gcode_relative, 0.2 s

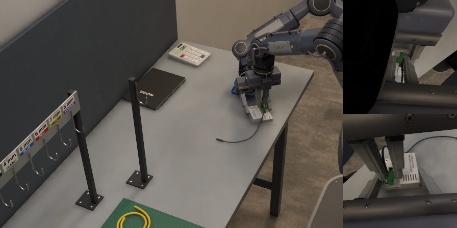R 446 177 19, -53 65 -54, 78 63 0, 69. L 438 166 52, 0 0 -100, -77 -63 0, 14. Camera -78 1647 1273, 40 -67 -63, -88 -47 -6

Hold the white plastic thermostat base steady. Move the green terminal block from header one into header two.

T1 G91 G1 X0.0 Y0.0 Z0.0 A0.0 B0.0 C0.0 S58.0
T2 G91 G1 X-0.2 Y0.3 Z-0.9 A0.0 B0.0 C0.0 S0.4
